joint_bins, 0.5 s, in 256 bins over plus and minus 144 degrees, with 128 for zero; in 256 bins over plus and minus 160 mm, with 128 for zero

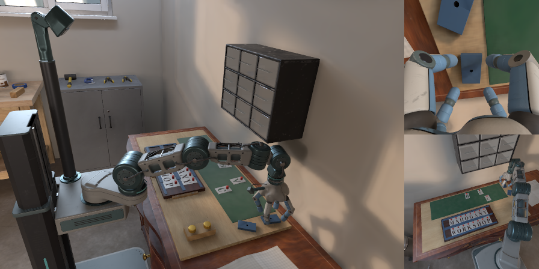R joints 42 -14 60 36 -12 78 -51, 685 -346 52, 9 0 -100, 82 57 7, 74, tips 0 -46 158, 46 0 157, 0 47 158, -46 0 157. Torso joints 510. Base. Camera 91 -989 775, 36 83 -43, 93 -37 4

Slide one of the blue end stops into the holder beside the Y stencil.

130 125 129 128 130 126 127 117 128 128 128 128 128 128 128 128 128 128 128 128 128 128 128 128
